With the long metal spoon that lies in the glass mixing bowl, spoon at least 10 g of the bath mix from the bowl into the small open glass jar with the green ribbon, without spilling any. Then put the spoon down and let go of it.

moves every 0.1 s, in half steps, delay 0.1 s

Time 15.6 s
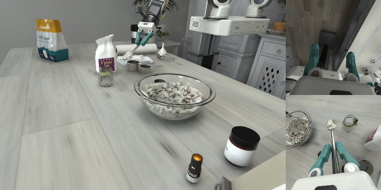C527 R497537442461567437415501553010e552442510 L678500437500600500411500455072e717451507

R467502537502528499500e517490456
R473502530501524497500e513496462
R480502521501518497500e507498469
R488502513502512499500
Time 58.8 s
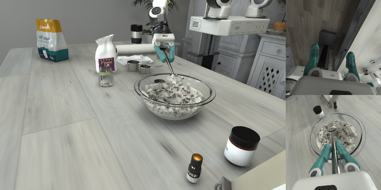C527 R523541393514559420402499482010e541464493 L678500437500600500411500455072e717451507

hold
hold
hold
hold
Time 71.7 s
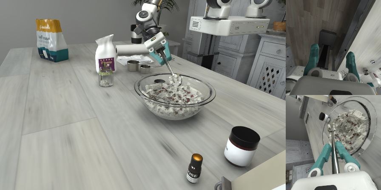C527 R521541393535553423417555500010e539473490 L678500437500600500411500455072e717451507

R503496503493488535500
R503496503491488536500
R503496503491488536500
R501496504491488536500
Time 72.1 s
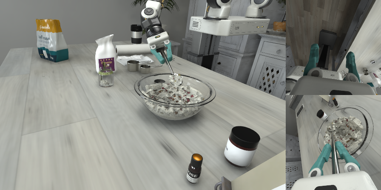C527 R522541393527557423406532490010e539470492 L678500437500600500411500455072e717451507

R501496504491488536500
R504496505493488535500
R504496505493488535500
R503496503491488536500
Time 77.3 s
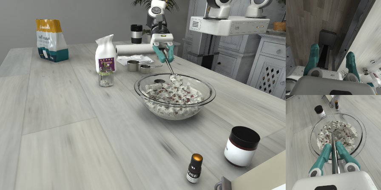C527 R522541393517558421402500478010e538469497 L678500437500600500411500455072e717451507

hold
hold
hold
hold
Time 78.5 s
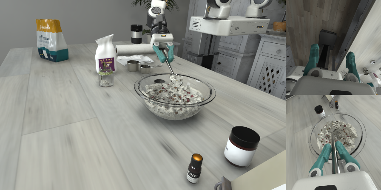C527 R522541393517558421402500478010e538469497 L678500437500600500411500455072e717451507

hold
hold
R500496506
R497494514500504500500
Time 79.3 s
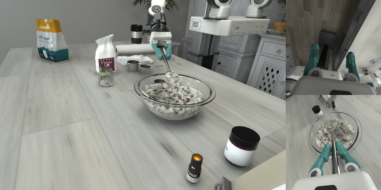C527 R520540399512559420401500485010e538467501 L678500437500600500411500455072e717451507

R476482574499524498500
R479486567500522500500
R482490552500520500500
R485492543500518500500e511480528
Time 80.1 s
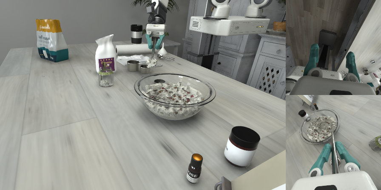C527 R512536421488559420401501515010e542457519 L678500437500600500411500455072e716451506

R478498548500528500500e529450475
R472500554502536499500e539440452
R465498557503542501500e545442436
R463496554501542502500e543452435
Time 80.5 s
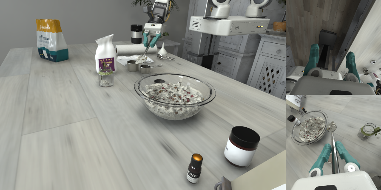C527 R507536431472560425407501536010e548446514 L678500437500600500411500455072e716451506

R463496552500540500500e537466442
R463498547502538499500e529478449
R465502542502536499500e523488456
R466502539503534497500e517494461
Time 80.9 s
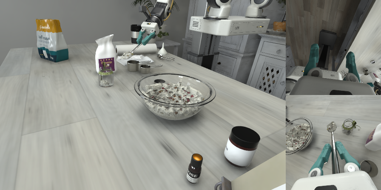C527 R499536441452560436420500560010e556439502 L678500437500600500411500455072e716451506

R470504534503530497500e514498464
R476504525501526497500e510500466
R483504518501518497500e507504474
R489502511502510499500e505502481
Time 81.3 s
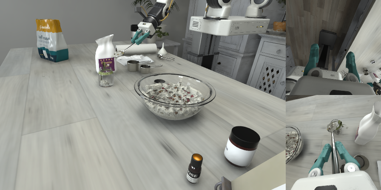C527 R493537447441562448434500575010e559438495 L678500437500600500411500455072e716451506

R496500506500506500500
R500498504
R501498504500500500500
hold
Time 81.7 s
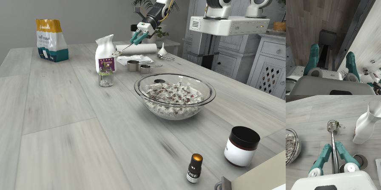C527 R491537447440563451437500577010e559438493 L678500437500600500411500455072e716451506

hold
hold
hold
hold
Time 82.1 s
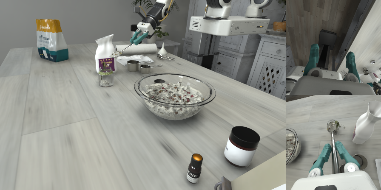C527 R491537447440563451436500577010e559438493 L678500437500600500411500455072e716451506

hold
hold
hold
hold
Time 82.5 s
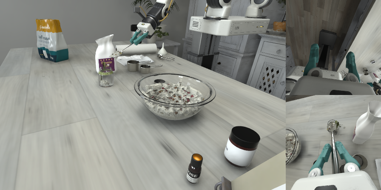C527 R492537447440563451436500577010e559438493 L678500437500600500411500455072e716451506

hold
hold
hold
hold
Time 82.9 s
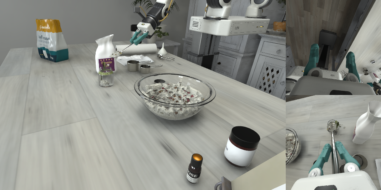C527 R492537447440563451436500577010e559438493 L678500437500600500411500455072e716451506

hold
hold
hold
hold
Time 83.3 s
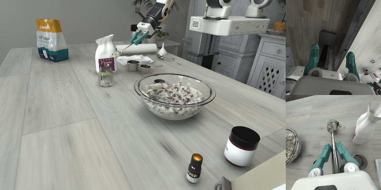C527 R492537447440563451436500577010e559438493 L678500437500600500411500455072e716451506

hold
hold
hold
hold
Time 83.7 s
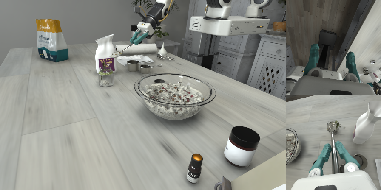C527 R492537447440563451436500577010e559438493 L678500437500600500411500455072e716451506

hold
hold
hold
hold
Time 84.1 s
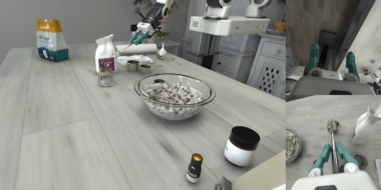C527 R492537447440563451436500577010e559438493 L678500437500600500411500455072e716451506

hold
hold
hold
hold
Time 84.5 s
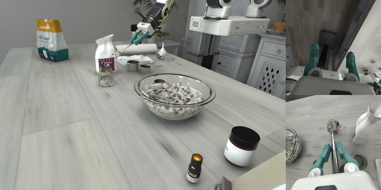C527 R492537447440563451436500577010e559438493 L678500437500600500411500455072e716451506

hold
hold
hold
hold
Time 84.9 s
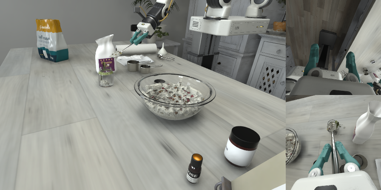C527 R492537447440563451436500577010e559438493 L678500437500600500411500455072e716451506

hold
hold
hold
hold
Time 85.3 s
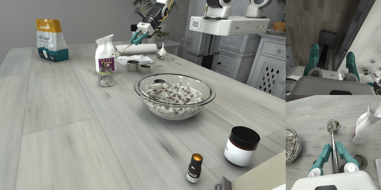C527 R492537447440563451436500577010e559438493 L678500437500600500411500455072e716451506

hold
hold
hold
hold
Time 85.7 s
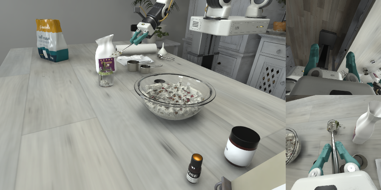C527 R492537447440563451436500577010e559438493 L678500437500600500411500455072e716451506

hold
hold
hold
hold
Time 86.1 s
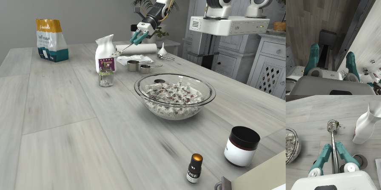C527 R492537447440563451436500577010e559438493 L678500437500600500411500455072e716451506

hold
hold
hold
hold
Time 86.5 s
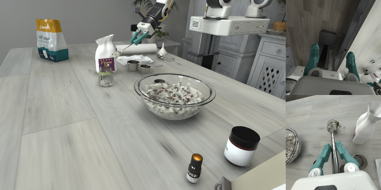C527 R492537447440563451436500577010e559438493 L678500437500600500411500455072e716451506

hold
hold
hold
R497500499
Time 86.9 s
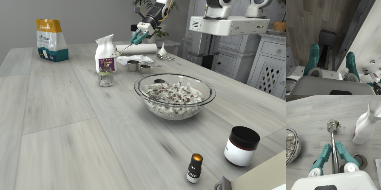C527 R492537447440563451436500577010e559438493 L678500437500600500411500455072e716451506

R494502496
R485508491502500499500e494512481
R480512487501500497500e493518473
R474514483503500497500e491524471
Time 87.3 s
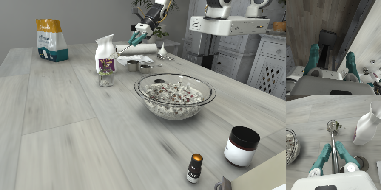C527 R489539446440564451436500577010e558440491 L678500437500600500411500455072e716451506

R471514482502500495500e488524475
R473510481505502491500e487522484
R476506484506502487500e485516500
R484500487508502482500e477512524
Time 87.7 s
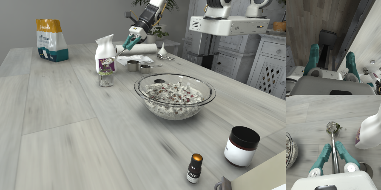C527 R483542441444568453437501577010e556444486 L678500437500600500411500455072e716451506

R488494492511504478500
R489488494512506476500
R484480493510506477500
R483474494507506475500
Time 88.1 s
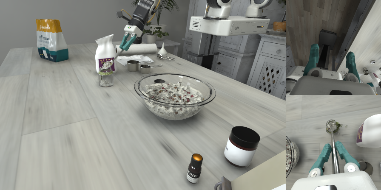C527 R480542438454580461440504580010e550447496 L678500437500600500411500455072e717451507

R488478492507508474500
R489480489507510474500
R491484489505512474500
R491484489502514473500
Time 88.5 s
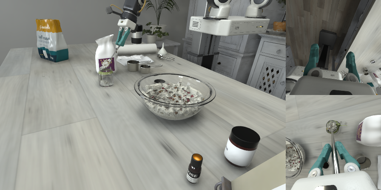C527 R477537436468589468447511584010e542455505 L678500437500600500411500455072e716451506

R492486490500516474500
R493488492497520475500
R493490494495524478500
R493490494494526479500e491532489
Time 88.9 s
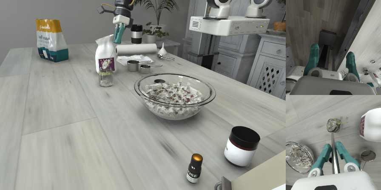C527 R475535434481594471461520590010e540462502 L678500437500600500411500455072e717451507

R494490496490530480500e489530494
R495492498489532483500
R495494498489532483500
R497494497489532483500
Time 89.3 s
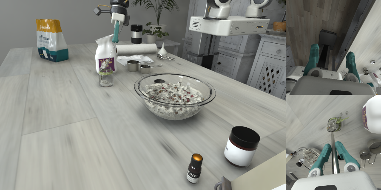C527 R473534432488594468485530594010e538467500 L678500437500600500411500455072e717451507

R497494499489532483500
R497494499489532483500e494518502
R500496500487532484500
R500496500486532486500
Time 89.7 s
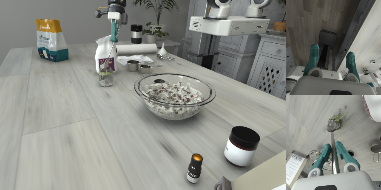C527 R473533432492593463511537592010e537470500 L678500437500600500411500455072e717451507

R501496502487532488500
R501496502487532488500
R503498501485532489500
R503498501485530491500
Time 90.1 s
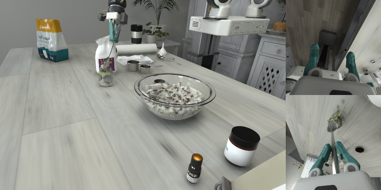C527 R472533431491590456536544582010e537470503 L678500437500600500411500455072e717451507

R503498501488524492500
R501498504493518494500e497506514
R501498504496512495500
hold
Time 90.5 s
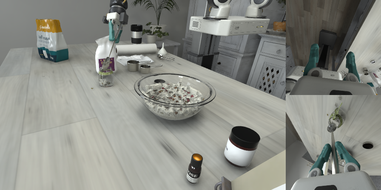C527 R473533431488587452551547572010e537469506 L678500437500600500411500455072e717451507

hold
hold
hold
hold
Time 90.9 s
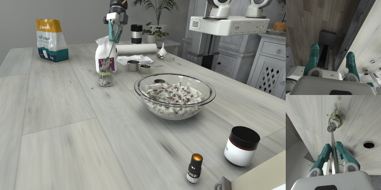C527 R473533431488587452552547571010e536469507 L678500437500600500411500455072e717451507

hold
hold
hold
hold
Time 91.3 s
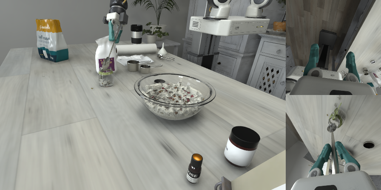C527 R473533431488587452552547571010e536469507 L678500437500600500411500455072e717451507

hold
hold
hold
hold
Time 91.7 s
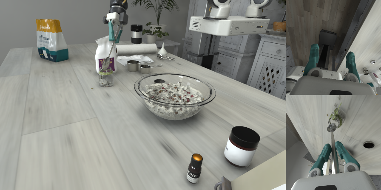C527 R473533431488587452552547571010e536469507 L678500437500600500411500455072e717451507

hold
hold
hold
hold
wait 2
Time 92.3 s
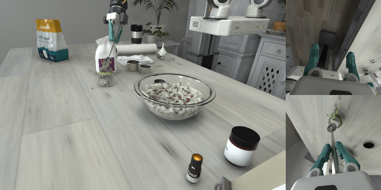C527 R473533431488587452552547571010e536469507 L678500437500600500411500455072e717451507

hold
hold
hold
hold
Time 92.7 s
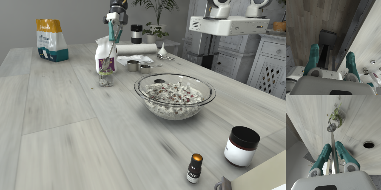C527 R473533431488587452552547571010e536469507 L678500437500600500411500455072e717451507

hold
hold
hold
hold
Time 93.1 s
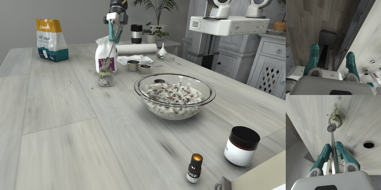C527 R473533431488587452552547571010e536469507 L678500437500600500411500455072e717451507

hold
hold
hold
hold
hold
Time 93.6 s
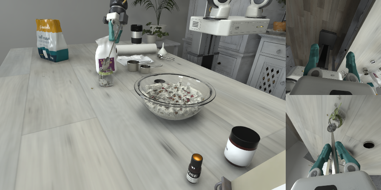C527 R473533431488587452552547571010e536469507 L678500437500600500411500455072e717451507

hold
hold
hold
hold
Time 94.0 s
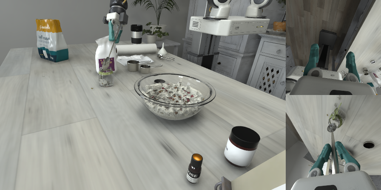C527 R473533431488587452552547571010e536469507 L678500437500600500411500455072e717451507

hold
hold
hold
hold
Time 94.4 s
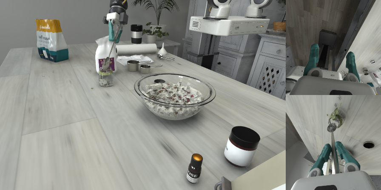C527 R473533431488587452552547571010e536469507 L678500437500600500411500455072e717451507

hold
hold
hold
hold
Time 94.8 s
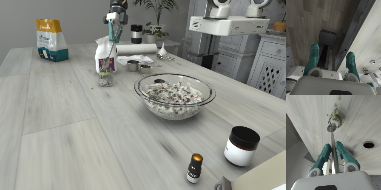C527 R473533431488587452552547571010e536469507 L678500437500600500411500455072e717451507

hold
hold
hold
hold
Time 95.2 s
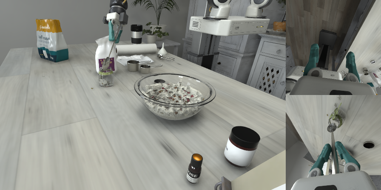C527 R473533431488587452552547571010e536469507 L678500437500600500411500455072e717451507

hold
hold
hold
hold
hold
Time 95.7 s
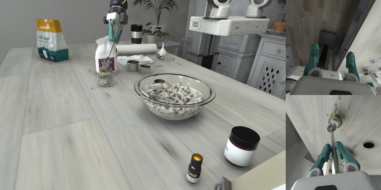C527 R473533431488587452552547571010e536469507 L678500437500600500411500455072e717451507

hold
hold
hold
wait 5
Re504490490
